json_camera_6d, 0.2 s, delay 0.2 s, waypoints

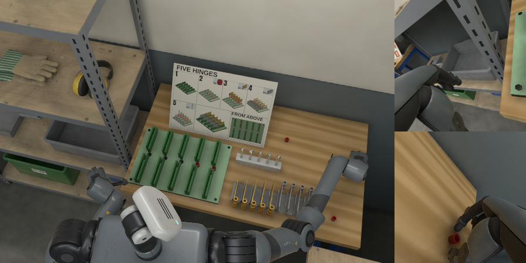R 633 150 1647, 26 52 81, 34 -84 42, 17, tips 17 23 123, 26 69 125, 6 43 74, -13 40 67. L -363 211 1605, 3 51 86, 48 75 -46, 96, tips 17 13 122, 29 -106 123, 6 -107 125, -18 -107 121. Base. Camera 1537, -3 -50 -86
{"right": {"position": [0.633, 0.150, 1.647], "rotation": [-0.902, -0.168, 0.398, 0.343, -0.838, 0.423], "gripper": 0.017, "thumb": [0.017, 0.023, 0.123], "index": [0.026, 0.069, 0.125], "middle": [0.006, 0.043, 0.074], "ring": [-0.013, 0.040, 0.067]}, "left": {"position": [-0.363, 0.211, 1.605], "rotation": [0.878, -0.424, 0.221, 0.477, 0.751, -0.456], "gripper": 0.096, "thumb": [0.017, 0.013, 0.122], "index": [0.029, -0.106, 0.123], "middle": [0.006, -0.107, 0.125], "ring": [-0.018, -0.107, 0.121]}, "base": [0.000, 0.000, 0.000]}

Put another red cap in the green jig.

{"right": {"position": [0.633, 0.150, 1.647], "rotation": [-0.901, -0.168, 0.399, 0.343, -0.839, 0.423], "gripper": 0.011, "thumb": [0.017, 0.027, 0.123], "index": [0.025, 0.065, 0.125], "middle": [0.006, 0.043, 0.074], "ring": [-0.013, 0.040, 0.066]}, "left": {"position": [-0.363, 0.211, 1.604], "rotation": [0.878, -0.424, 0.221, 0.477, 0.751, -0.456], "gripper": 0.096, "thumb": [0.017, 0.013, 0.122], "index": [0.029, -0.106, 0.123], "middle": [0.006, -0.107, 0.125], "ring": [-0.018, -0.107, 0.121]}, "base": [0.000, 0.000, 0.000]}
